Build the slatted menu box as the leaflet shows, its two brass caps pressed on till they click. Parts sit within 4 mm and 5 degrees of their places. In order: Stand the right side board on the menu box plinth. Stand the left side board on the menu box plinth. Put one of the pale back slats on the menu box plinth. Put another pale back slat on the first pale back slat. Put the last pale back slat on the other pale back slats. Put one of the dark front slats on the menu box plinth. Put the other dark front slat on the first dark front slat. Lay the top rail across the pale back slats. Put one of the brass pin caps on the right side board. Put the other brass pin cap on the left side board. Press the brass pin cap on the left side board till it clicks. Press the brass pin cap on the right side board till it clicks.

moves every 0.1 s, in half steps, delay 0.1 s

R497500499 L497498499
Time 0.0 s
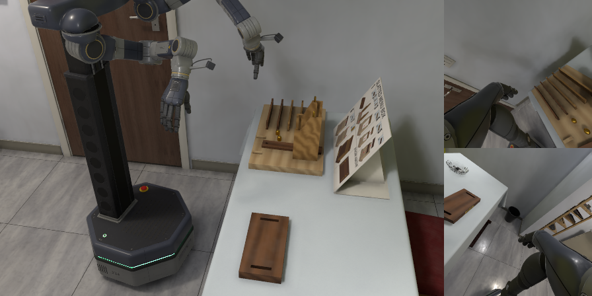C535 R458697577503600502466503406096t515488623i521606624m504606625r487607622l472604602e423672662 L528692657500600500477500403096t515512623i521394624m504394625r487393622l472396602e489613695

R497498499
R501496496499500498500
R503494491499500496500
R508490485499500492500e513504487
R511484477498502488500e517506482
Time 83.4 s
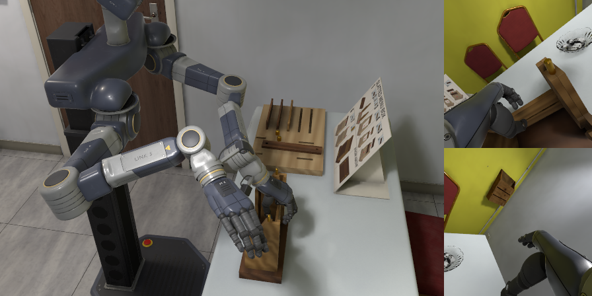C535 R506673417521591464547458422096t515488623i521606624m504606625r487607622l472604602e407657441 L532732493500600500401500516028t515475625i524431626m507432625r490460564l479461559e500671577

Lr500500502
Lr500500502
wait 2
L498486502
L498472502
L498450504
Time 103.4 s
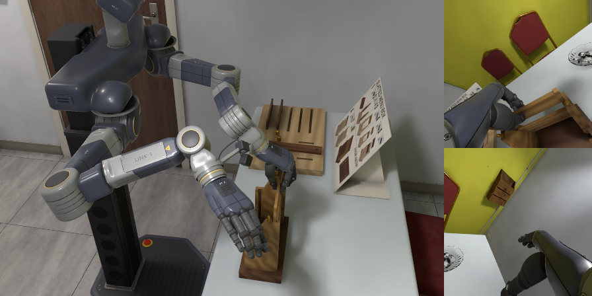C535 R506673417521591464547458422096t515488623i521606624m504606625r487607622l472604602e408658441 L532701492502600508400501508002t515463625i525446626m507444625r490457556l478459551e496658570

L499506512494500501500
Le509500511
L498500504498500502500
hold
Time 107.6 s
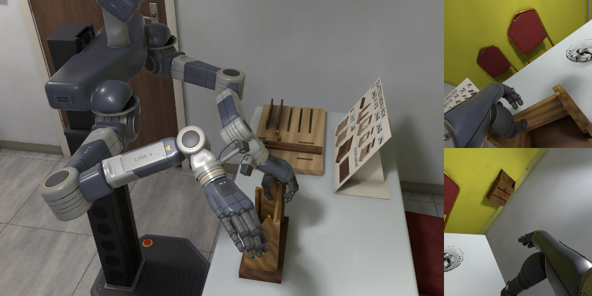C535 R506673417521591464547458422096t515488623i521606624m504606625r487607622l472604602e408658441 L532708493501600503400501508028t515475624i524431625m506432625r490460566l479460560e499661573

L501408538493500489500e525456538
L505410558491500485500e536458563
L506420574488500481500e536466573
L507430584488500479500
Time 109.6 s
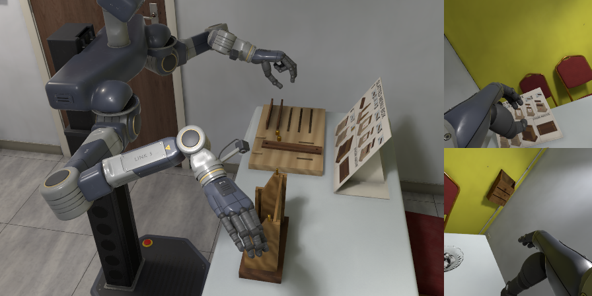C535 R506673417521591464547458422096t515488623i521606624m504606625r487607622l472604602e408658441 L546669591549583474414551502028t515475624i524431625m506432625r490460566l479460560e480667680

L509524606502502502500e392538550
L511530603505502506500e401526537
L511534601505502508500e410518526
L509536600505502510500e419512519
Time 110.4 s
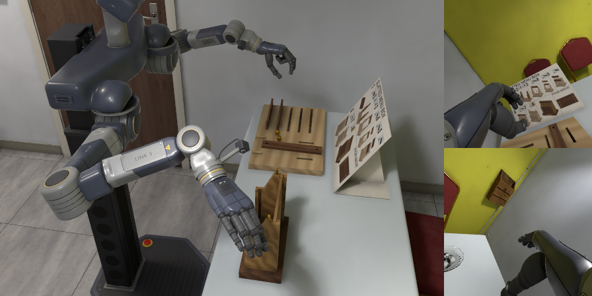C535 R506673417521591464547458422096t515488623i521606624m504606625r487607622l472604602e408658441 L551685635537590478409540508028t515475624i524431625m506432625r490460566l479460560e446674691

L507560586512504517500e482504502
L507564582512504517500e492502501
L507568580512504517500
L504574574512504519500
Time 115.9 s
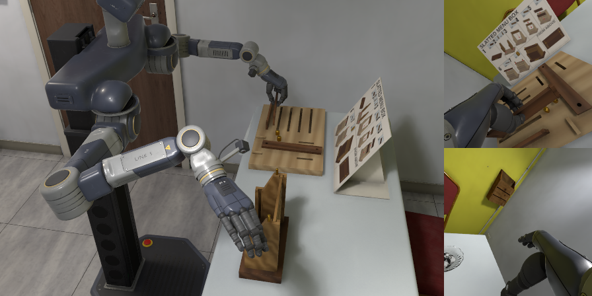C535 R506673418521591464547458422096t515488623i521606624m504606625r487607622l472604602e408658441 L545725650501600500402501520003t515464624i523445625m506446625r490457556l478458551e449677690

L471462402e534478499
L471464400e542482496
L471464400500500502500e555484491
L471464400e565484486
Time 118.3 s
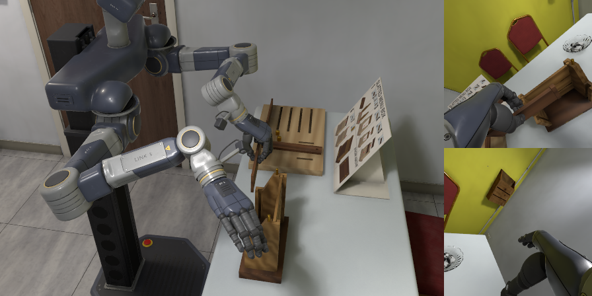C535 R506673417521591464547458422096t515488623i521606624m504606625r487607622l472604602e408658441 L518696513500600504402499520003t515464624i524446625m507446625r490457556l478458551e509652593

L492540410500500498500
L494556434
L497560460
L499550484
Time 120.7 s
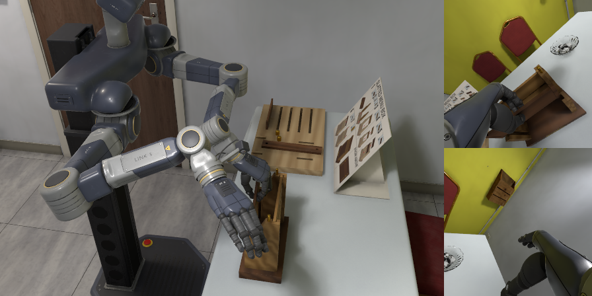C535 R506673417521591464547458422096t515488623i521606624m504606625r487607622l472604602e408658441 L517713497503600506402502521003t515464624i524446625m506447625r490457556l478458551e502661578

L498508500502500500500
L496506498
L496504496
hold
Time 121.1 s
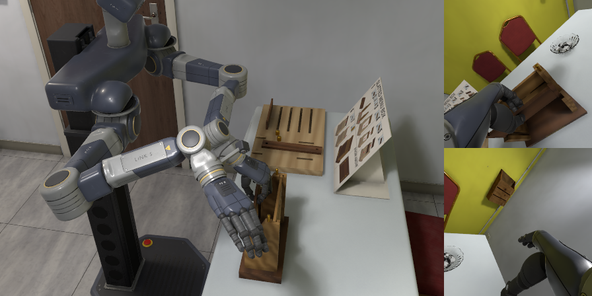C535 R506673417521591464547458422096t515488623i521606624m504606625r487607622l472604602e408658441 L516715496503600507402502521003t515464624i524446625m506447625r490457556l478458551e501662576

L498500500
hold
hold
L498494502e500488500
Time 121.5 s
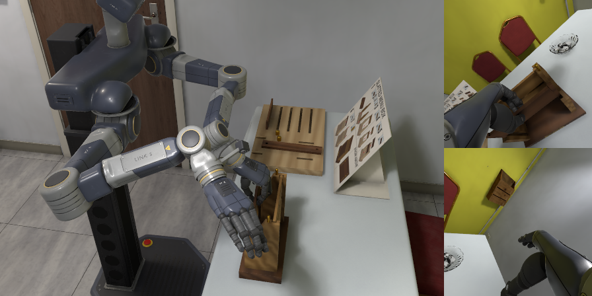C535 R506673417521591464547458422096t515488623i521606624m504606625r487607622l472604602e408658441 L516715496504600507402502521003t515464624i524446625m506447625r490457556l478458551e501662576

L498490502e498488496
L498490502
hold
hold
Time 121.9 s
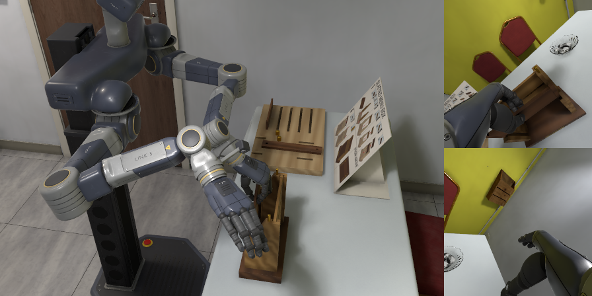C535 R506673417521591464547458422096t515488623i521606624m504606625r487607622l472604602e408658441 L516714495504600507402502521003t515464624i524446625m506447625r490457556l478458551e501661576

hold
L498496504500504500500
L501492506500506502500
L501492508498506502500
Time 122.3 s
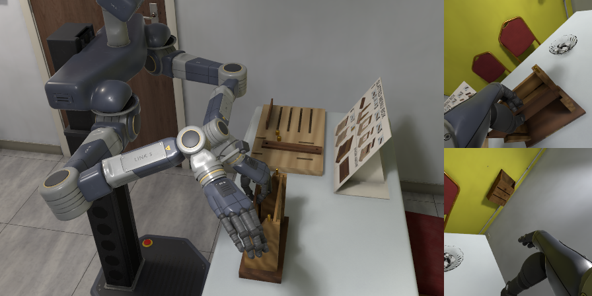C535 R506673417521591464547458422096t515488623i521606624m504606625r487607622l472604602e408658441 L517713496503600507403501524003t515464624i524446625m506447625r490457556l478458551e502661577

L499494508498504502500
L499500506
L498504502500502500500
L498508500
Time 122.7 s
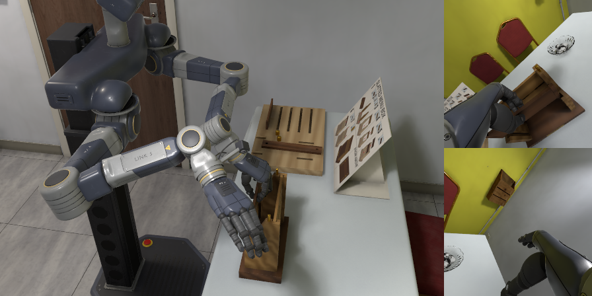C535 R506673417521591464547458422096t515488623i521606624m504606625r487607622l472604602e408658441 L517714496502600507403501526003t515464624i524446625m506447625r490457556l478458551e503661578

L498508500502500500500
L496506498
L496504496
hold
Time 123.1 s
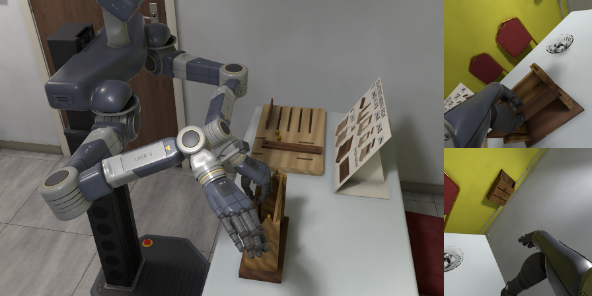C535 R506673417521591464547458422096t515488623i521606624m504606625r487607622l472604602e408658441 L516715496502600508403500526003t515464624i524446625m506447625r490457556l478458551e502662577

hold
hold
L500500500496500500500
L500502500494500501500
L498504502494500501500
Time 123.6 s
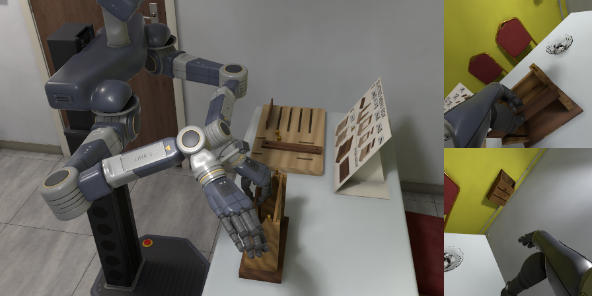C535 R506673417521591464547458422096t515488623i521606624m504606625r487607622l472604602e408658441 L517716495502600506403500526003t515464624i524446625m506447625r490457556l478458551e502662578

L498506504494500501500
L499506506494500501500
L499506510494500501500
L499504508
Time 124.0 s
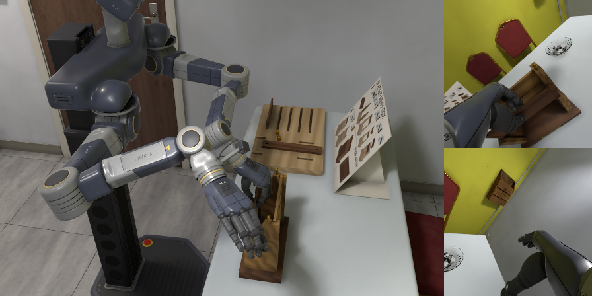C535 R506673417521591464547458422096t515488623i521606624m504606625r487607622l472604602e408658441 L517718496501600501403501526003t515464624i524446625m506447625r490457556l478458551e504664580

hold
hold
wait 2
L500506502
L500518502
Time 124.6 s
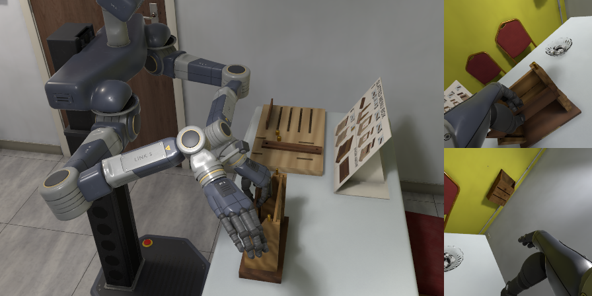C535 R506673417521591464547458422096t515488623i521606624m504606625r487607622l472604602e408658441 L517718496501600501403501526003t515464624i524446625m506447625r490457556l478458551e504664581

L498536504
L498550504e498518500
L498558502
L498558502
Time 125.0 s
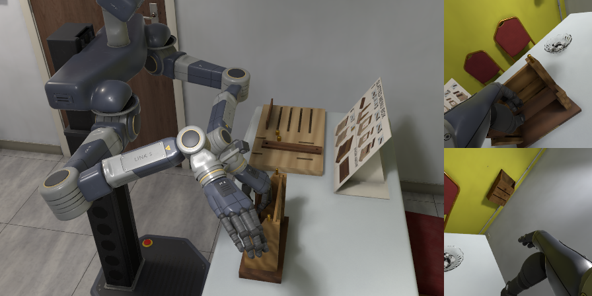C535 R506673417521591464547458422096t515488623i521606624m504606625r487607622l472604602e408658441 L517727496501600501403501526003t515464624i524446625m506447625r490457556l478458551e503669580

L498560502
L498560502
L498554504
L498546504498500500500e494518497
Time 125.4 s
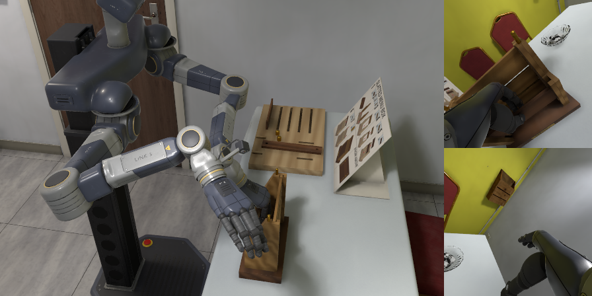C535 R506673417521591464547458422096t515488623i521606624m504606625r487607622l472604602e408658441 L517741496501600501403501526003t515464624i524446625m506447625r490457556l478458551e501676580

L500532502
L498518502
L498508502
hold
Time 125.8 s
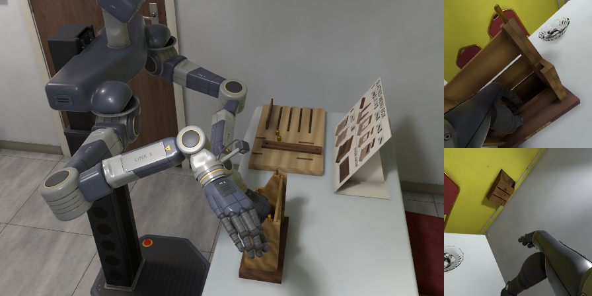C535 R506673417521591464547458422096t515488623i521606624m504606625r487607622l472604602e408658441 L517747496501600500403501526003t515464624i524446625m506447625r490457556l478458551e501678580

hold
Lt500488496i499505498m500508495
Lt500496499i500502500m500503499
Lt500501500i500499500m500499500
Lt500502500i500498500m499498500
Lt500503500i500496500m500497500
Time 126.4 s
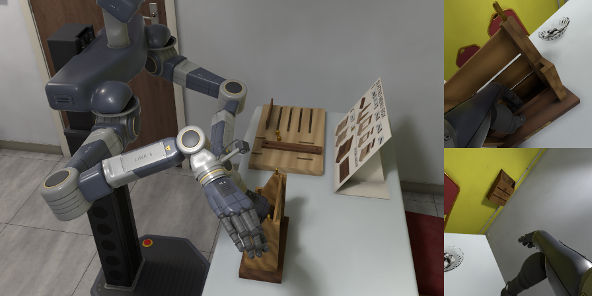C535 R506673417521591464547458422096t515488623i521606624m504606625r487607622l472604602e408658441 L517747496501600500403501526006t515466625i524445626m506446625r490457556l478458551e501678580

Lt500504500i500495500m500496500
Lt500510500i500488500m500488500r500502504l500501504
Lt500506500m500489500l500501503
Lm500492500r500502507l501502506
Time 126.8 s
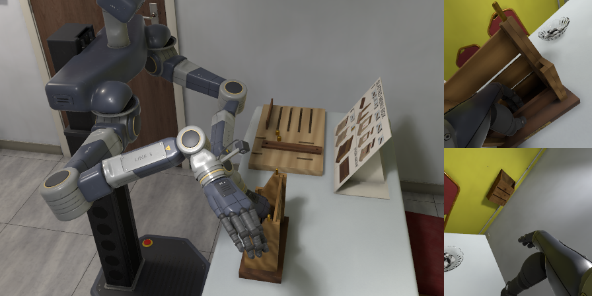C535 R506673417521591464547458422096t515488623i521606624m504606625r487607622l472604602e408658441 L517747496501600500403501526021t515473625i524436625m506437625r490458558l478459553e501678580

Lr500500504l500501503
Lr500500504l500500503
Lr500500502l500500502
Lr500500502l501501502
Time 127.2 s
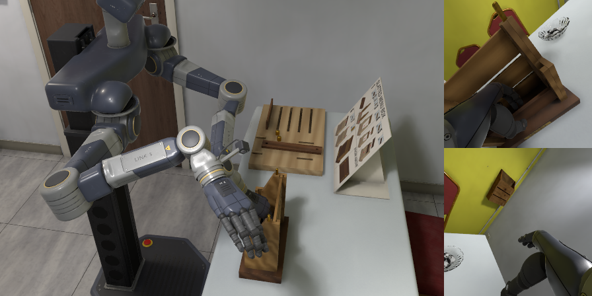C535 R506673417521591464547458422096t515488623i521606624m504606625r487607622l472604602e408658441 L517747496501600500403501526028t515475625i524431625m506432625r490459564l478460558e501678580

Li499500500r500500502l501500501
Ll501500501
Lr500501501l500500501
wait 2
L498488502
L498472502
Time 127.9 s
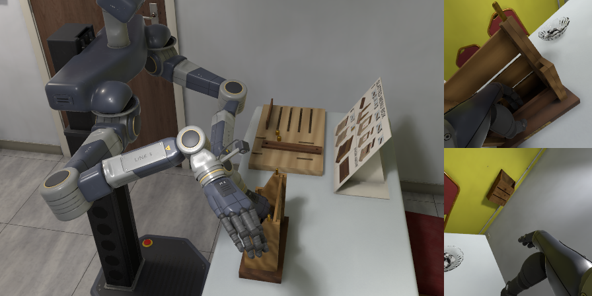C535 R506673417521591464547458422096t515488623i521606624m504606625r487607622l472604602e408658441 L517746496501600500403501526028t515475625i523431625m506432625r490460566l478461560e501678580

L498448502
L498428502
L500416502e510456501
L498410502e508452497
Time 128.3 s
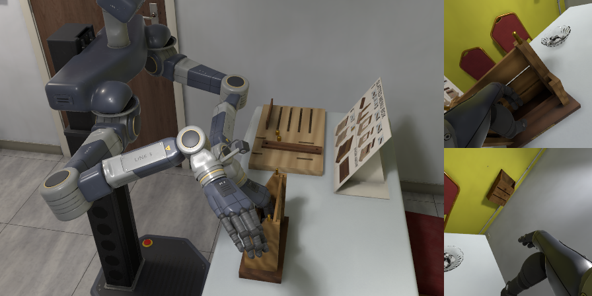C535 R506673417521591464547458422096t515488623i521606624m504606625r487607622l472604602e408658441 L517732496501600500403501525028t515475625i523431625m506432625r490460566l478461560e503671581

L496408502e506454499
L498408504e504458498
L505408512500500498500
Re502500502 L512408525498500496500e512454523
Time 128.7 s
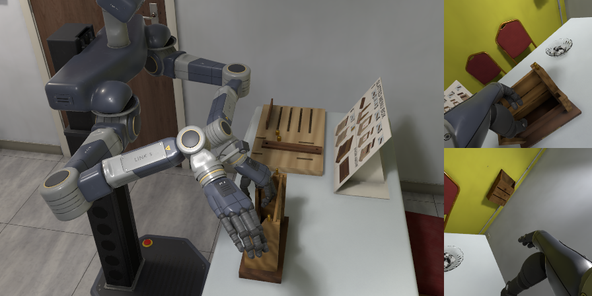C535 R506673417521591464547458422096t515488623i521606624m504606625r487607622l472604602e408658441 L517712497502600500403502526028t515475625i523431625m506432625r490460566l478461560e505661582

L523418552495502494500
L535432575495502492500
L542446589495502492500
L542458595495504490500e525480600
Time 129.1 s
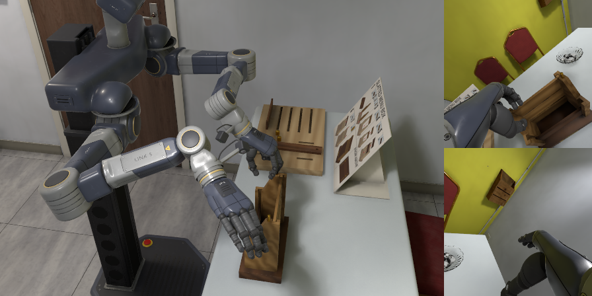C535 R506673417521591464547458422096t515488623i521606624m504606625r487607622l472604602e408658441 L525697511507600496404508527028t515475625i523431625m506432625r490460566l478461560e511655598

L541468599495504490500e517482607
L539474601495502490500e510494612
L537480603495502492500e502506614
L537484605495502492500e492508615
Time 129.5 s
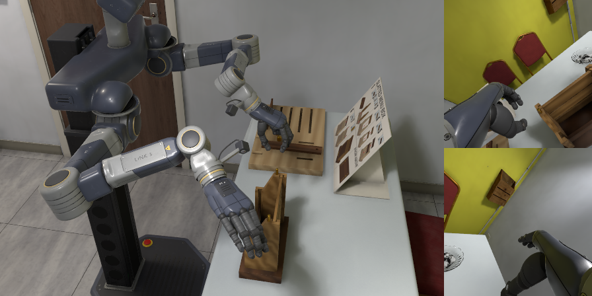C535 R506673417521591464547458422096t515488623i521606624m504606625r487607622l472604602e407658441 L534691532514599492406516528028t515475625i523431625m506432625r490460566l478461560e514653622

L535492607495502494500e480506618
L533494607495502494500e470510615
L529496608495500494500e461518610
L527502608497500494500e451520609
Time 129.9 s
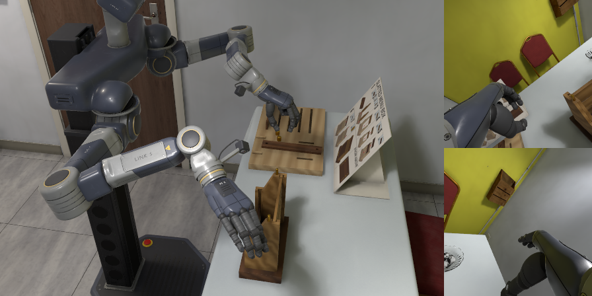C535 R506673417521591464547458422096t515488623i521606624m504606625r487607622l472604602e407658441 L543689555519597488407522529028t515475625i523431625m506432625r490460566l478461560e508655648

L526506610498502496500e441524604
L524506610e434526596
L522510611498500498500e425526589
L520516609e421526581
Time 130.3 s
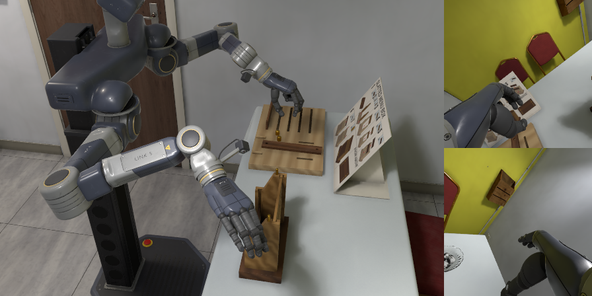C535 R506673417521591464547458422096t515488623i521606624m504606625r487607622l472604602e407658441 L549691579521597486407524529028t515475625i523431625m506432625r490460566l478461560e493661670

L516518609e420526567
L514520609500498500500e419524557
L512524609e418520549
L507528608500498502500e419522541
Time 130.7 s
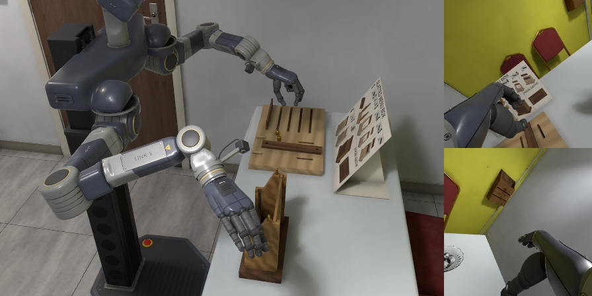C535 R506673417521591464547458422096t515488623i521606624m504606625r487607622l472604602e407658441 L552696603521597486407525528028t515475625i523431625m506432625r490460566l478461560e475666684

L503530608502498504500e426516531
L501532606502498504500e430516524
L499536604502496504500e437516518
L495538603505496506500
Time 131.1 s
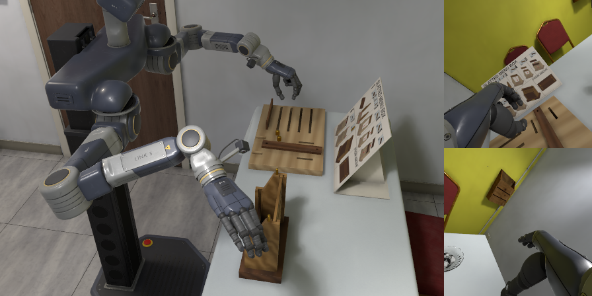C535 R506673418521591464547458422096t515488623i521606624m504606625r487607622l472604602e408658441 L553703626519597488406522527028t515475625i523431625m506432625r490460566l478461560e459670690

L493542601505498508500
L489546599505498508500
L486548598505496508500e458514504
L484550596505496508500e466512501
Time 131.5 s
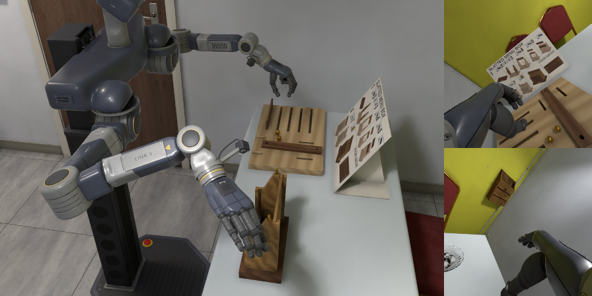C535 R506673418521591464547458422096t515488623i521606624m504606625r487607622l472604602e408658441 L551714648514599491404515525028t515475625i523431625m506432625r490460566l478461560e448674691

L482556592507496509500e472512500
L478562588507494511500
L477566584507494511500
L477570576507496509500
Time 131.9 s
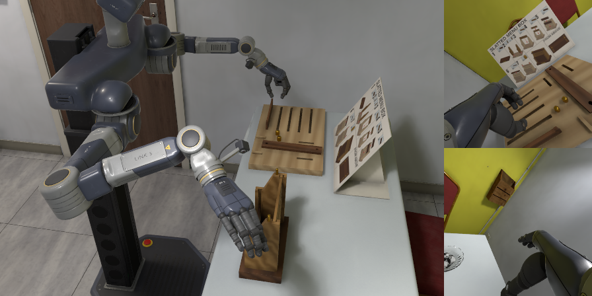C535 R506673418521591464547458422096t515488623i521606624m504606625r487607622l472604602e408658441 L547727668506600496403507522028t515475625i523431625m506432625r490460566l478461560e442678691

L477570560507496509500
L482564546505496508500e497518494
L488548527504498504500e502510496
L495532510502500502500
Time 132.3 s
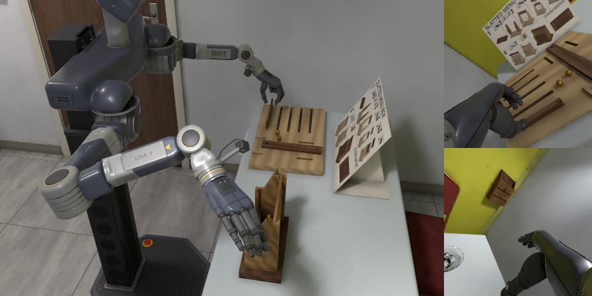C535 R506673418521591464547458422096t515488623i521606624m504606625r487607622l472604602e408658441 L544741679501600500402501520028t515475625i523431625m506432625r490460566l478461560e441682689

L496514502
hold
L498498500
hold
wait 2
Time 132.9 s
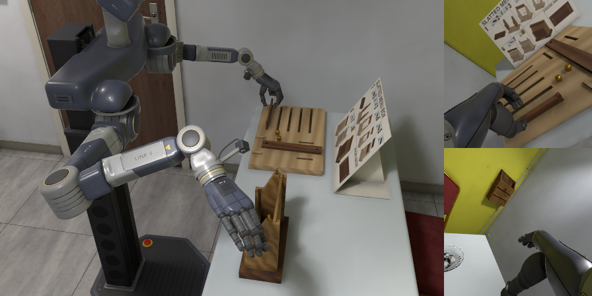C535 R506673418521591464547458422096t515488623i521606624m504606625r487607622l472604602e408658441 L543743679500600500402500520028t515475625i523431625m506432625r490460566l478461560e441683689

L500498498
hold
hold
L498500498
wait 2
